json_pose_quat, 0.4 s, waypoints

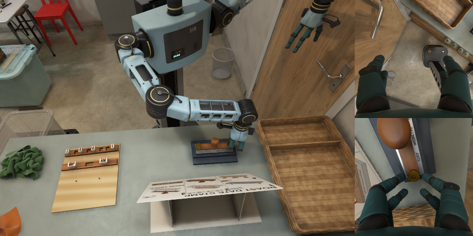R 518 -13 78, 0 -1 -100, -69 72 0, 31, tips 19 -23 131, 19 23 131, -19 21 131, -19 -21 130. L 402 412 347, 0 0 -100, 0 -100 0, 112, tips 19 66 131, 19 -66 131, -19 -66 131, -19 66 131. Base. Camera 775 -439 863, -53 30 -80, 55 84 -5
{"right": {"position": [0.518, -0.013, 0.078], "rotation": [0.000, 0.373, -0.928, 0.003], "gripper": 0.031, "thumb": [0.019, -0.023, 0.131], "index": [0.019, 0.023, 0.131], "middle": [-0.019, 0.021, 0.131], "ring": [-0.019, -0.021, 0.130]}, "left": {"position": [0.402, 0.412, 0.347], "rotation": [0.001, 1.000, 0.000, -0.001], "gripper": 0.112, "thumb": [0.019, 0.066, 0.131], "index": [0.019, -0.066, 0.131], "middle": [-0.019, -0.066, 0.131], "ring": [-0.019, 0.066, 0.131]}, "base": [0.000, 0.000, 0.000]}

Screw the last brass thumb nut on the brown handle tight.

{"right": {"position": [0.501, -0.008, 0.079], "rotation": [0.000, 0.792, -0.611, -0.002], "gripper": 0.030, "middle": [-0.019, 0.022, 0.131], "ring": [-0.019, -0.022, 0.131]}, "left": {"rotation": [0.000, 1.000, 0.000, -0.001]}}
